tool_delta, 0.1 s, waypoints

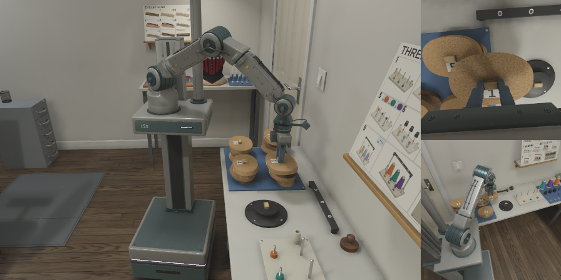R 270 593 1095, 0 100 1, 2 1 -100, 27. Base. Camera 740, -1 42 91, 100 2 0

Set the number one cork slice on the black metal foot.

R468567513499500501490 B500500500
